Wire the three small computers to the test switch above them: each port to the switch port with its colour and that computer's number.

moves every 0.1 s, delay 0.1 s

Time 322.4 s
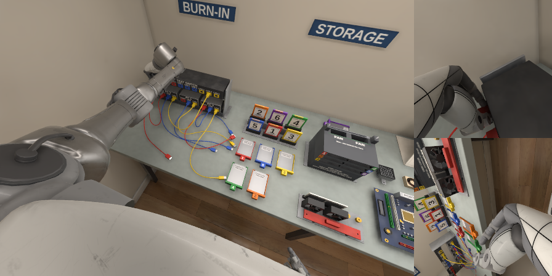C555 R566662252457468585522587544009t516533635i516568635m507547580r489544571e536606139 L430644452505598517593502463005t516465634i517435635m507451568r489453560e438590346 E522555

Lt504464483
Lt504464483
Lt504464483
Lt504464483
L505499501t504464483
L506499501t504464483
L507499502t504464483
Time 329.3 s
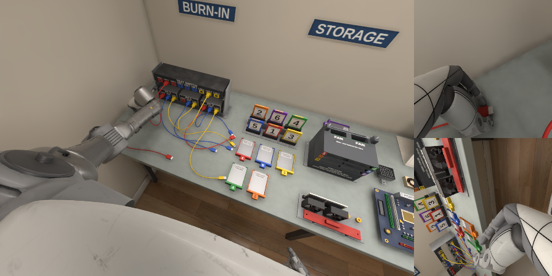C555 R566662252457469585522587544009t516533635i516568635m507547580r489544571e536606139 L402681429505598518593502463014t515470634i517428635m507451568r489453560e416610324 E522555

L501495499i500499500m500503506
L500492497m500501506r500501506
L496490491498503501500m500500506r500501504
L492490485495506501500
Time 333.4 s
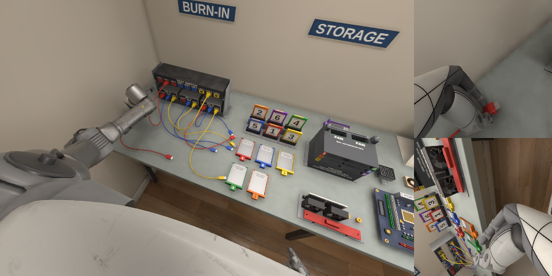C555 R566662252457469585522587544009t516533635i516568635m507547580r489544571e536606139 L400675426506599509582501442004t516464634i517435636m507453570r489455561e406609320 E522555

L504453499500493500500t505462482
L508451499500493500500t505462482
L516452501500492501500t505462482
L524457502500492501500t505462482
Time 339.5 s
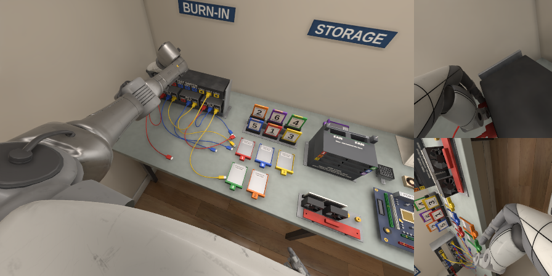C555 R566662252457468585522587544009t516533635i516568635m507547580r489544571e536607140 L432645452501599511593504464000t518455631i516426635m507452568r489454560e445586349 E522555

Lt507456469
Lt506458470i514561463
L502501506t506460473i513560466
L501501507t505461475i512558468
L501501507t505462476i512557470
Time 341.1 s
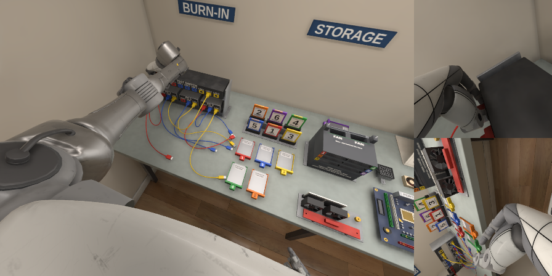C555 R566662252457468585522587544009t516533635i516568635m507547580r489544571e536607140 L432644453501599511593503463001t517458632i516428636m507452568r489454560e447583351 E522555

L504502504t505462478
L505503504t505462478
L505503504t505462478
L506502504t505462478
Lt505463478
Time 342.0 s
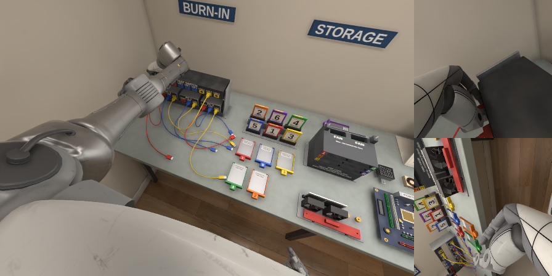C555 R566662252457468585522587544009t516533635i516568635m507547580r489544571e536607140 L433645453501599511593504464001t518456632i516427636m507452568r489454560e448584350 E522555

Lt505464478
Lt505464478i511553472
Lt505461476i512555469
L505502505t506460474i513557467
L506502506t506459474
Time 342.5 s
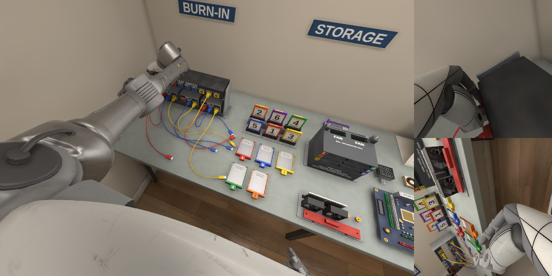C555 R566662252457468585522587544009t516533635i516568635m507547580r489544571e536607140 L433645453501599511593504464000t518456632i516427636m507452568r489454560e448584350 E522555

Lt506459474
L506502506t506460474i513558466
Lt506460474
L506501506t506460474
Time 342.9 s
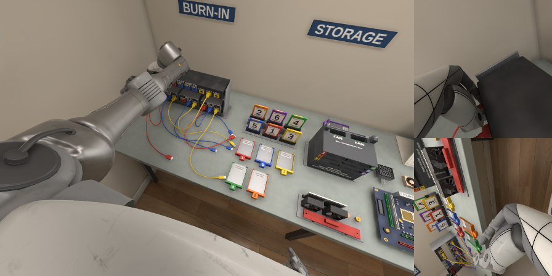C555 R566662252457468585522587544009t516533635i516568635m507547580r489544571e536607140 L433645453500599511593504464000t518455632i516426636m507452568r489454560e451582351 E522555

Lt506460474
Lt506460474
Lt506460474
Lt506460474
L506502505t505461475i512557468
L504502502t505463477i512555470
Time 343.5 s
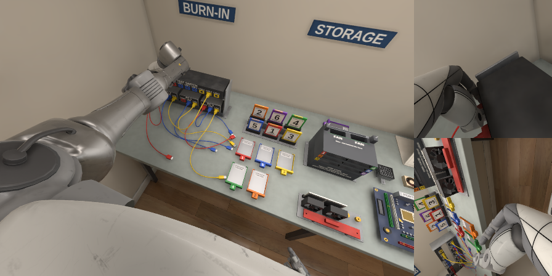C555 R566662252457468585522587544009t516533635i516568635m507547580r489544571e537607140 L433645453501599511593504464000t518455632i516426636m507452568r489454560e452581352 E522555

L501500498t504465479i511554472
L499499496t504466480i511553473
L498499495t504467481i511553474
L498499493t504468482i511552475
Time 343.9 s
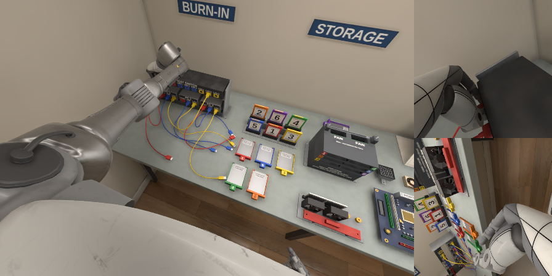C555 R566662252457469585522587543009t516533635i516568635m507547580r489544571e536606138 L433645451501599512593504463000t518455631i516426636m507452568r489454560e444587347 E522555

L497498490t504468482
L492499484t503469483
L486500479t503470483i510552475
L480504477t503470484
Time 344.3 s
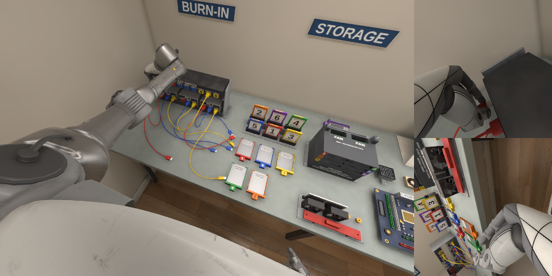C555 R565662251457469585522587544009t516533635i516568635m507547580r489544571e536606138 L430645446501599512593503463000t518454631i515425636m507452568r489454560e437592344 E522555

L475509476t503470484
L474516477t503470484
L473521480t503470483
L473525483t503470483
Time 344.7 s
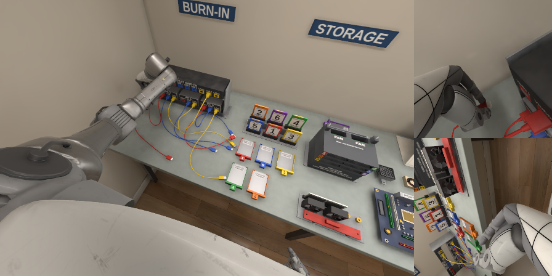C555 R566662251457469585522587544009t516533635i516568635m507547580r489544571e536606139 L419651437501599512593503463000t518454632i516426636m507452568r489454560e424601336 E522555

L474526485t503470483
L477529486t503470484i510551476
L480531488t503470484e490507490
L485532491t503470484
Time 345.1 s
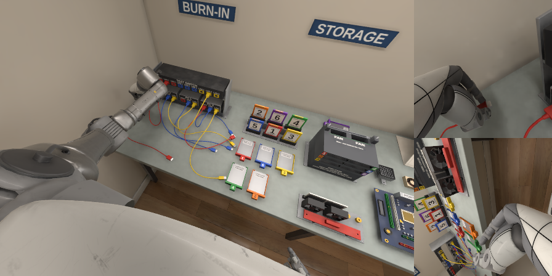C555 R566662252457469585522587544009t516533635i516568635m507547580r489544571e536606139 L408664431502599511593503463000t518454632i515425636m507452568r489454560e417606329 E522555

L490530494t503470483
L495527496t503470483
L498521498t503470483
L500515498t503470483
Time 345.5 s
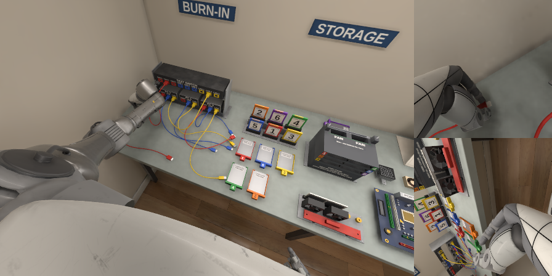C555 R566662252457469585522587543009t516533635i516568635m507547580r489544571e536606138 L404677429502599511593503463000t518454632i515426636m507452568r489454560e418608327 E522555

L501510498t503470483
L501505499t503470483
Lt503470484
Lt503470484
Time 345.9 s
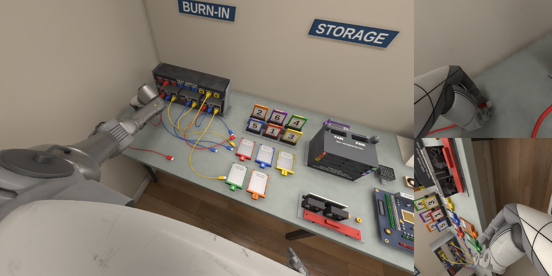C555 R566662252457469585522587544009t516533635i516568635m507547580r489544571e536606139 L404681429502599512593503463000t518454631i515426636m507452568r489454560e421609328 E522555

Lt503470483
Lt502477489i507540485
L499498499t501492497i502514497
L497498500t500500499i500499500
L497496500t500499499
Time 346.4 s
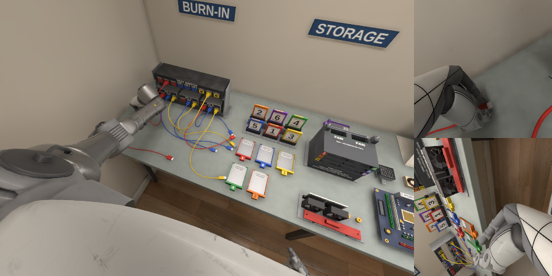C555 R566662252457469585522587544009t516533635i516568635m507547580r489544571e536606139 L404681429501599512593503463002t517457632i516427637m507452568r489454560e421609328 E522555

L497493499500501500500i500498499
L495491495498505500500t500500499
L493490491496510501500t500499500i500501500
L491493487495512501500t499501501i502514498m499501511r500503510
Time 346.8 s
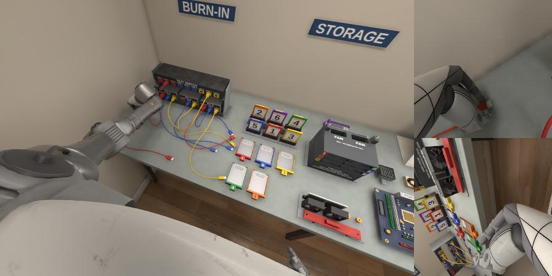C555 R566662251457469585522587544009t516533635i516568635m507547580r489544571e536606138 L402679428502600509591502458004t518457631i515423636m507452568r489454560e418609327 E522555

L490496485495511500500t500487496i504527492m500501509r500502508
L494497490497507500500t503473487i507537485m500500504r500501503
Lt503474488i505528489m500500497r500500497
L501499499t502480492i504521493r500500497
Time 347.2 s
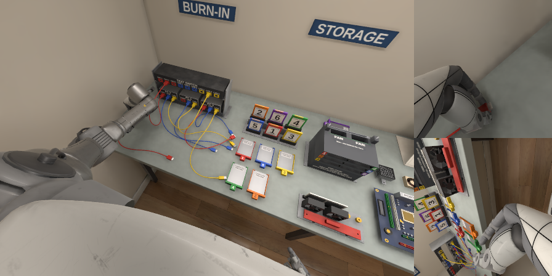C555 R566662252457469585522587544009t516533635i516568635m507547580r489544571e537606139 L399677424502600503584500446002t517460633i516430635m507453575r489456567e409610322 E522555

Lt502484494i503517495m500500497r500499497
Lt501487495i500515495m500500497r500499497
Lt501489496i500513496m500500497r500499497
Lt501492497i500510497m500500497
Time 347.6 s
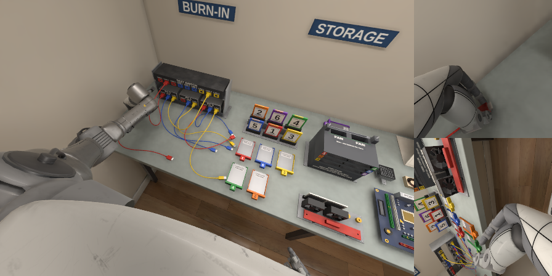C555 R566662252457469585522587544009t516533635i516568635m507547580r489544571e536606139 L399678424502600503584500446003t517460633i516429635m507453571r489455563e409610321 E522555

Lt501493498i501508498m500499498r500499498
L501500500t502489496i502509498m500499498r500499499
L503504503t502485495i502513497m500499499r500499499
L504507506t503484494i502514496
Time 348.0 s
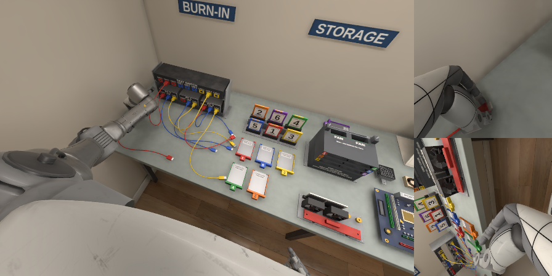C555 R566662252457469585522587544009t516533635i516568635m507547580r489544571e536606139 L399678424502600503584500446003t517460633i516429635m507452568r489454561e409610322 E522555

L503505506i502516495
L502502503t501490496i501511497
L501500500t500498500i500502500
Lt500501500i500499500
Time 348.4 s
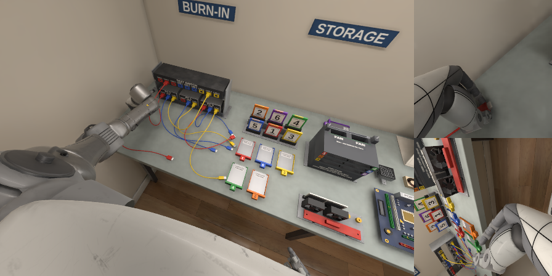C555 R566662251457469585522587543009t516533635i516568635m507547580r489544571e536606138 L400681426502600503584500446003t517459633i516428636m507452568r489454560e413609324 E522555

Lt500501500
Lt500501500i501500500
Lt500501500i501499500
Lt499503500i500496500
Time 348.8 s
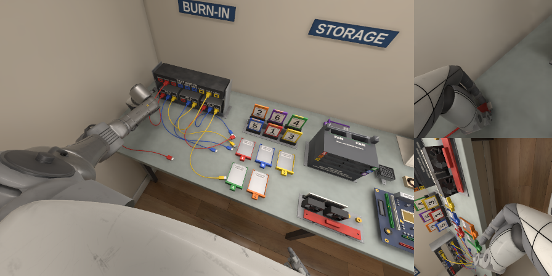C555 R566662252457469585522587544009t516533635i516568635m507547580r489544571e536606139 L400681426502600503584500446006t517461633i516426636m507452568r489454560e413609325 E522555

hold
Lt499506500i500499500m500501504r500501503
Lt499507501i500502500m500502507r500501506
L500497499t499507501i500503500m500502508r500501506
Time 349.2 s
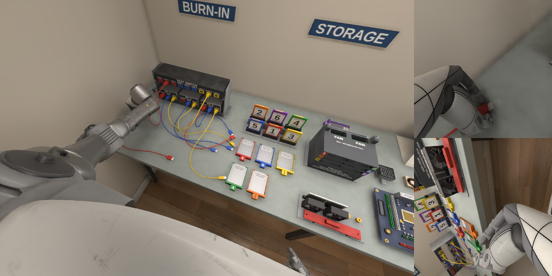C555 R566662252457469585522587544009t516533635i516568635m507547580r489544571e536606139 L400681426502600503584500446012t516466633i516423636m507452570r489454562e413609325 E522555

L498494500i500503500m500500507r500501506
L496491499m500500502r500501505
L494490494500501500500t500501500m500500502r500501504
L492492489500502500500t500498500i500504499m500499503
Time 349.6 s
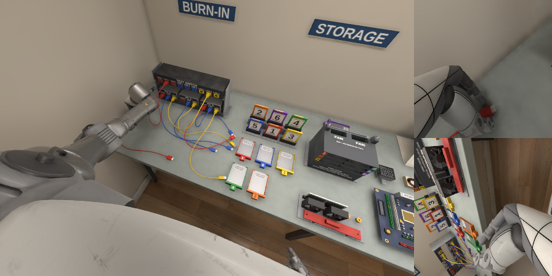C555 R566662252457469585522587544009t516533635i516568635m507547580r489544571e536606138 L398679426502600503584500446015t515471634i516426636m507454577r489456570e412608324 E522555

L491496487500503500500t501496500i500506499
L492499489i500505500
L496499494t500499500i500501500
Lt501488497i502512497m500500498r500500499
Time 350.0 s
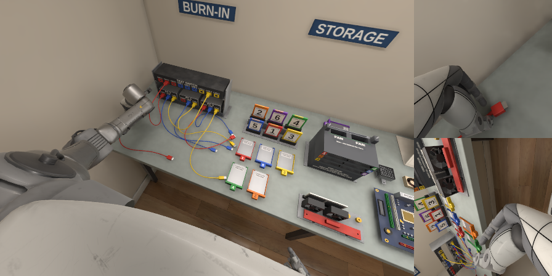C555 R566662252457469585522587544009t516533635i516568635m507547580r489544571e537606139 L395677422502600503583500444010t516468634i516431635m507453580r489456571e406610319 E522555

L501499499t500500501i500501500m499500500r500501500
Lt500494499i501506499
L500499498500501500500t500494498i501506498m500501500r500500499
L500502498500502500500t500495498i500504498m500500499r500499500
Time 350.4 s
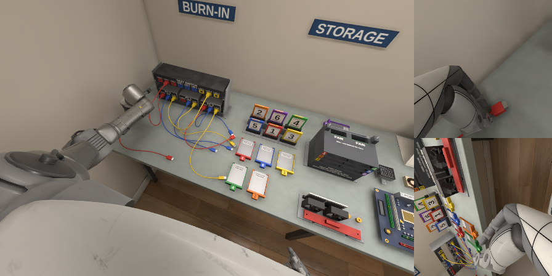C555 R566662252457469585522587544009t516533635i516568635m507547580r489544571e536606139 L395678422502600503582500443001t516463633i518437634m506453580r489457571e405610319 E522555

L500506499500502500500t499504501i499495501m501500500
L501508499t498509503i498489503m500500501r500500501e501499502
L501507499e501499502
L501504499t499504501e502500501
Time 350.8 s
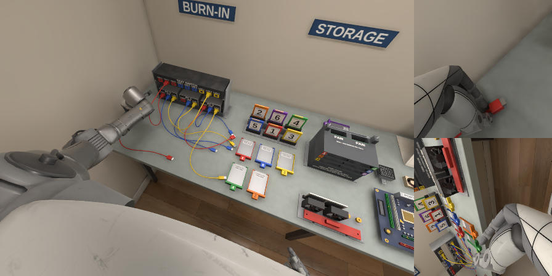C555 R566662252457469585522587543009t516533635i516568635m507547580r489544571e536606139 L395681422502600503581500442006t516465634i517433635m507453580r489456571e405610319 E522555

L501502499e502500500
Lt500502500e502500500
Lt500502500
Lt500503500
Lt500498500i500501500
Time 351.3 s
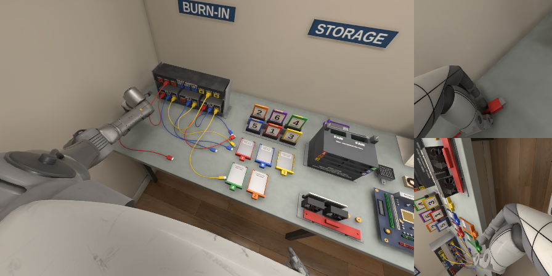C555 R566662252457468585522587544009t516533635i516568635m507547580r489544571e536606139 L395682422502600503581500442008t516467634i517432635m507453580r489456571e406610320 E522555

Lt500496500i500504500
hold
Lt501495500i501505500
Lt501496500i501506500
Lt501496500i501506500
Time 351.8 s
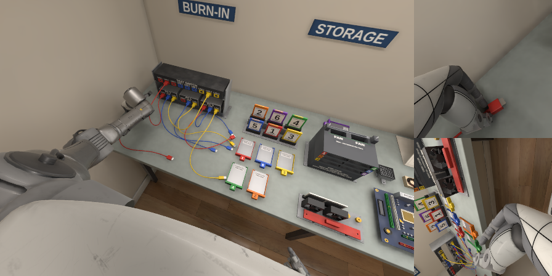C555 R566662252457468585522587544009t516533635i516568635m507547580r489544571e536606139 L394681423502600503581501442003t516463634i517434636m507453580r489456571e406610320 E522555

Lt501496500i501507499
Lt501496500i501509499
Lt501496500i501508499
Lt500499500i501508499
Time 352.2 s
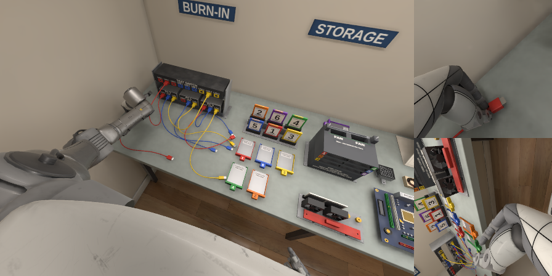C555 R566662252457468585522587544009t516533635i516568635m507547580r489544571e536606139 L394681423501600503581501442000t517458634i517437637m507453580r489456571e406610320 E522555

Lt501489496i503515494m500500498r500500499
Lt502479491i505524489m500500496r500500497
Lt503476490i505526488
Lt502482493i504520492m500500497r500500497
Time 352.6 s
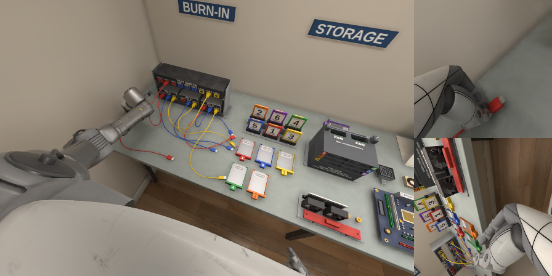C555 R566662252457468585522587544009t516533635i516568635m507547580r489544571e536606139 L394681423501600503581501442000t517457634i518442636m507453578r489456570e406610320 E522555

Lt501489496i502513495m500500497r500500497
Lt500494498i501509497m500500497
Lt500495498i501509497r500499498
L501502498t500496499i501507498r500499500
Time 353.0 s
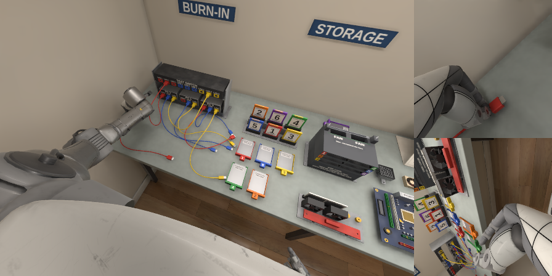C555 R566662252457468585522587544009t516533635i516568635m507547580r489544571e536606139 L394681423502600503581501442000t518454633i518443635m507453574r489456566e406610320 E522555

L501499498t500496499m500500501
L501494499t500496499m500500502r500500501
L501488499498500501500t500496499
L502485499497500502500t500495498i501508497
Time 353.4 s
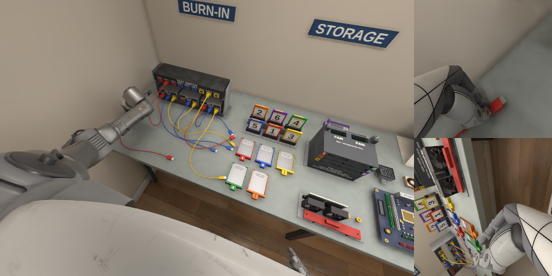C555 R566662252457469585522587544009t516533635i516568635m507547580r489544571e536606139 L395680422502600503581500442000t518454634i518443636m507453574r489455566e405609319 E522555

Lt500493498i501509497
Lt501492497i502510496m500500499
L500498499t501491497i502511496
Lt501490496i502512495r500500499
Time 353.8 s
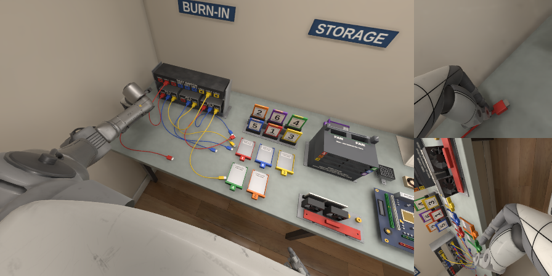C555 R566662252457469585522587544009t516533635i516568635m507547580r489544571e536606139 L395677422500600500581500442000t518455634i518443636m507453575r489455566e404608320 E522555

Lt501490497i502511496
Lt499499500i500499500
Lt496517503i499482503m500500502r500500501
Lt493539503i497458502m500500504r500501503
Lt492548500i498456500m500500505r500501505
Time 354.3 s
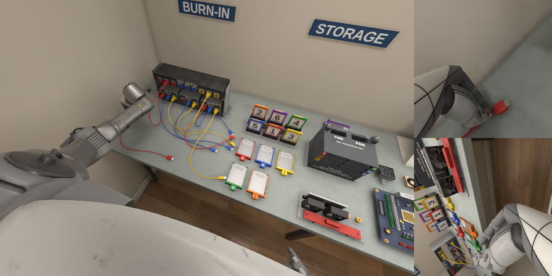C555 R566662252457469585522587544009t516533635i516568635m507547580r489544571e536606139 L395677422500600500581500442004t516463636i517433638m507453575r489456566e404608320 E522555

Lt495535497i500469497m500500502r500501505
Lt497521496i501483496m500500502
Li501490497
Li500493498
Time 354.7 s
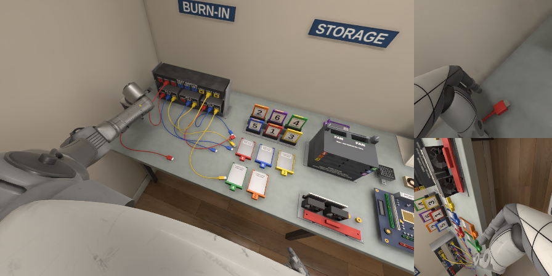C555 R566662252457469585522587544009t516533635i516568635m507547580r489544571e536606139 L395677422500600500581500442068t509507634i516393636m507453579r489457571e404608320 E522555

Lt501497500i500499500
Lt501493501i500504500
Lt502490500i500509500
Lt502490500i500510500
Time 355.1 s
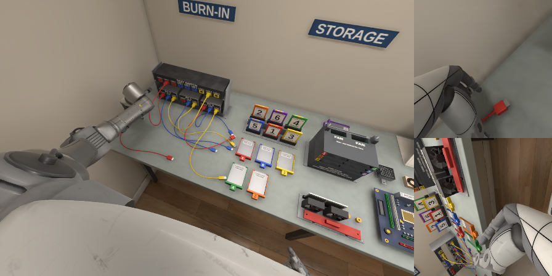C555 R566662252457469585522587544009t516533635i516568635m507547580r489544571e536606139 L395677422500600500581500442064t510504634i517394636m507453580r489457572e404608320 E522555

Lt502490499i500510499
Lt502490496i500510496
Lt501494497i499506497
Lt501495495i499504495
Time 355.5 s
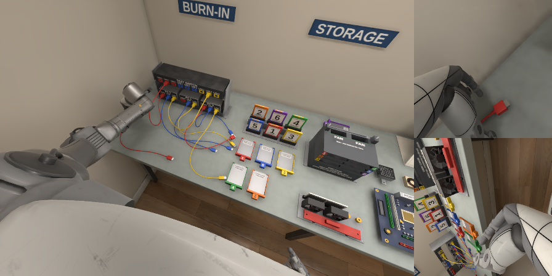C555 R566662252457469585522587544009t516533635i516568635m507547580r489544571e536606139 L395677422500600500581500442043t512490632i517409633m507453580r489457572e404608320 E522555

Lt500496500i500504500r500500499
Lt500500499i501500500r501500500
Lt500498497i500502497
Lt501495493i500505493
Lt502492494i500509493
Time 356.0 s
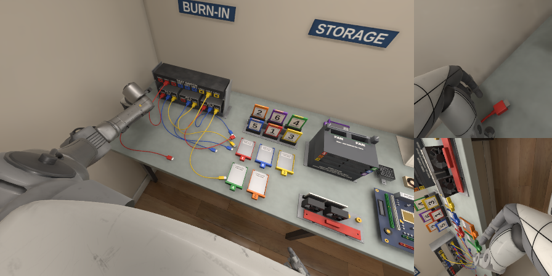C555 R566662252457469585522587544009t516533635i516568635m507547580r489544571e536606139 L395677422500600500581500442037t513486628i516413629m507453580r490457571e404608320 E522555

Lt502490496i501509496r499500500
Li501510498
Lt501495499i501510499
Li501505500
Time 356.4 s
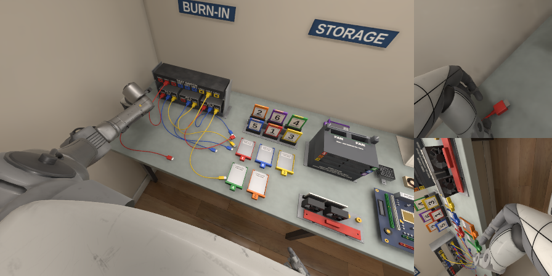C555 R566662252457469585522587544009t516533635i516568635m507547580r489544571e536606139 L395677422500600500581500442020t515476622i517425623m507453580r489457571e404608320 E522555

Lt501497500i501505500
Lt501495500
Li500503500
Lt501495500
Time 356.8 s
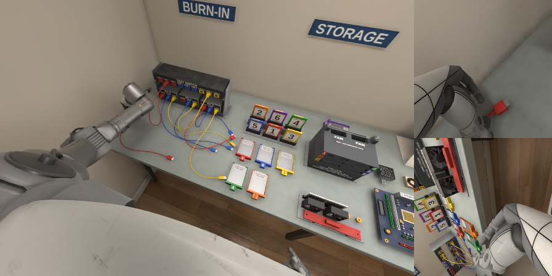C555 R566662252457469585522587544009t516533635i516568635m507547580r489544571e536606139 L395677422500600500581500442013t516471622i518431623m507453580r489457571e404608320 E522555

Lt500499500
Lt500494499i501507498m500500499r500499499
Lt500498500i500501500m500499500r500499500
Lt500495499i500504499
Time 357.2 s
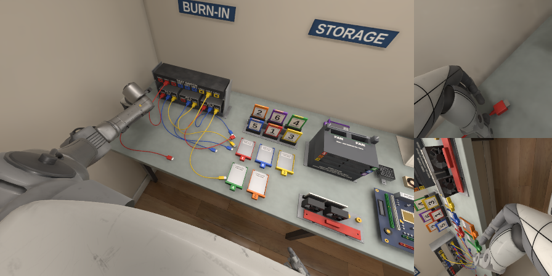C555 R566662252457469585522587544009t516533635i516568635m507547580r489544571e536606139 L395677422500600500581500442006t517467622i519435623m507453579r489456571e404608320 E522555

Lt500500501i500497501m500500501r500500501
Li500498501
hold
Lt500501500
L500501499
